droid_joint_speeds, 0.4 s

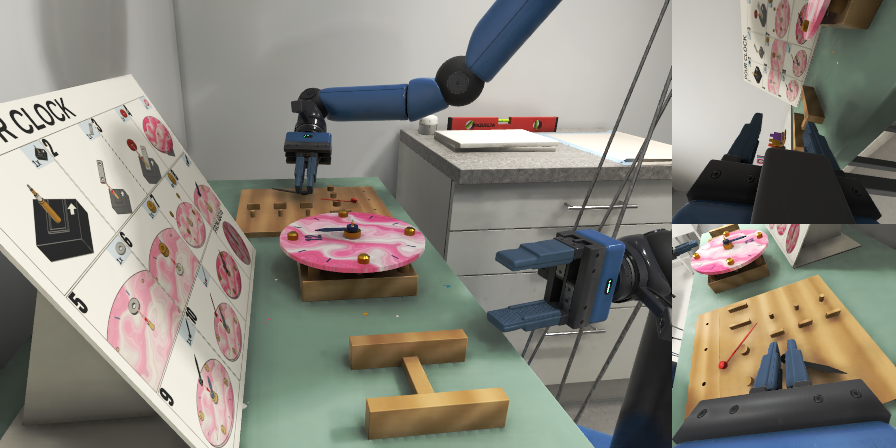R joints 21 28 57 51 -99 77, 583 -227 891, 9 79 -60, 99 -12 0, 12. L joints -12 -39 104 -128 -36 44, 368 262 920, 96 28 0, 0 0 -100, 60. Torso joints 728. Base. Camera 574 682 1157, -6 -93 -36, -100 6 1

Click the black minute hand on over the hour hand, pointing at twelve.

[-0.29, -0.11, 0.56, 0.07, -0.29, 0.36, 1.00, 0.00, 0.00, 0.00, 0.00, 0.00, 0.00, 0.37, 0.000, 0.000, 0.000, 0.000]
